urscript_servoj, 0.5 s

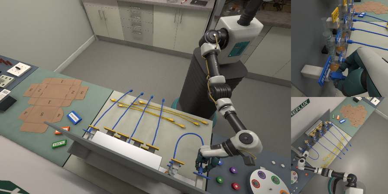R joints 65 4 41 -49 -89 128, 677 -427 1015, 55 -35 -76, -55 -84 0, 1, tips 12 37 123, 15 61 126, 6 45 63, -10 43 56, -22 42 51. Torso joints 313. Base. Camera 714 -657 1679, -57 5 -82, 14 99 -4
servoj([1.1318, 0.0756, 0.7137, -0.8576, -1.5521, 2.2425])
rq_move(252)
set_thumb([0.012, 0.037, 0.123])
set_index([0.015, 0.061, 0.126])
set_middle([0.006, 0.045, 0.063])
set_ring([-0.010, 0.043, 0.056])
set_little([-0.022, 0.042, 0.051])
set_torso([0.313])
set_base([0.000, 0.000, 0.0000])

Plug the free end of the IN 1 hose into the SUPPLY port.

servoj([1.0206, 0.0823, 0.9396, -0.8214, -1.5494, 2.0979])
rq_move(228)
set_thumb([0.012, 0.030, 0.123])
set_index([0.014, 0.068, 0.126])
set_middle([0.006, 0.045, 0.065])
set_ring([-0.010, 0.043, 0.057])
set_little([-0.021, 0.041, 0.053])
set_base([0.000, 0.000, 0.0003])
